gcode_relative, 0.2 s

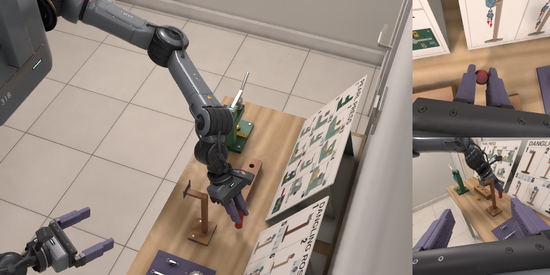R 410 -245 1057, 49 85 -21, 86 -50 0, 94. L 668 25 878, 47 -18 -87, -36 -93 0, 21. Base. Camera 886 -755 2114, -25 61 -75, 93 37 0

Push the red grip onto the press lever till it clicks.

T2 G91 G1 X-1.9 Y14.1 Z15.5 A-2.0 B0.4 C1.4 S0.0
